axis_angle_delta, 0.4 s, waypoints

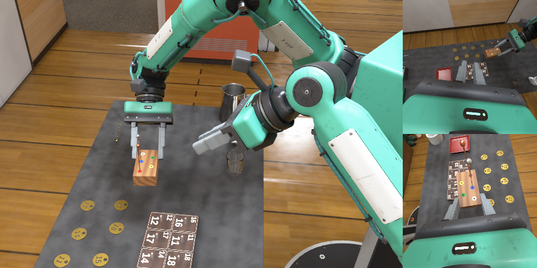R 476 -467 155, 52 48 -70, 68 -73 0, 49. L 546 -223 367, 36 -68 -64, -92 -37 -13, 16. Camera 966 166 830, -57 -54 -61, -69 72 1

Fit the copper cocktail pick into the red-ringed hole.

right position: -7.6 -13.5 -4.4; rotation: 0.03 -0.02 -1.00 1.8; gripper: 4.0
left position: -0.1 0.1 0.2; rotation: 0.68 -0.70 -0.22 0.2
